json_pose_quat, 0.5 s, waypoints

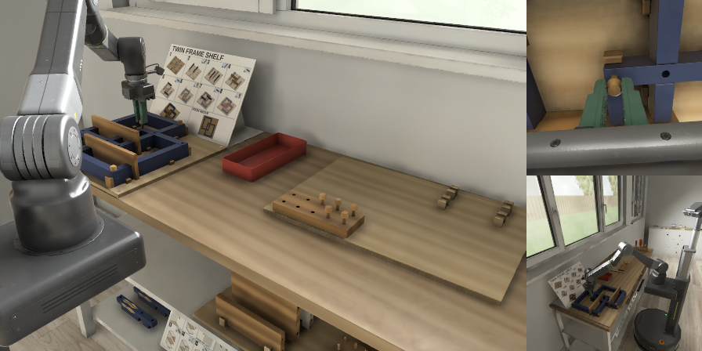R 583 432 90, 0 0 -100, 1 -100 0, 15. Base. Camera -284 -813 609, 69 58 -44, 64 -77 0
{"arm": {"position": [0.583, 0.432, 0.090], "rotation": [0.002, -1.000, -0.004, -0.002], "gripper": 0.015}, "base": [0.000, 0.000, 0.000]}

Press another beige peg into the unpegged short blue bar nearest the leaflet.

{"arm": {"position": [0.582, 0.432, 0.067], "gripper": 0.000}}
